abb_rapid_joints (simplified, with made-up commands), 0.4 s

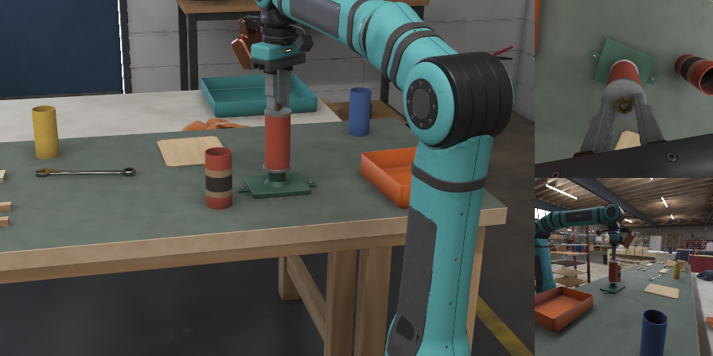R joints -24 -8 95 0 93 -22, 523 203 1085, 0 0 -100, -72 70 0, 25. Camera -1025 277 1537, 93 -3 -37, -3 -100 1
MoveAbsJ [-23.8,-8.3,95.2,0.0,93.3,-22.1], v10, fine, tool0;
g_MoveTo 24.7;

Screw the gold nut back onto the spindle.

MoveAbsJ [-23.8,-8.4,95.2,0.0,93.0,-75.0], v10, fine, tool0;
